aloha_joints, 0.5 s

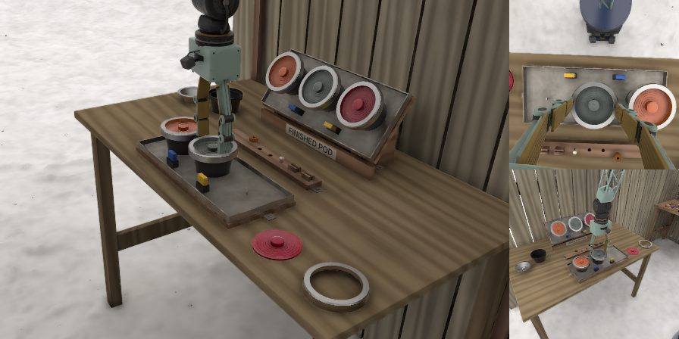R joints 6 51 106 0 23 0, 786 -78 109, 0 0 -100, 10 99 0, 107. Torso joints 259. Base. Camera 106 -1147 679, 54 70 -46, 81 -59 5
[0.104, 0.888, 1.847, 0.002, 0.405, -0.005, 0.61, 0.259, 0.000, 0.000, 0.000]

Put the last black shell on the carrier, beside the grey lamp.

[0.063, 0.878, 1.795, 0.006, 0.467, -0.025, 0.76, 0.259, 0.000, 0.000, 0.000]
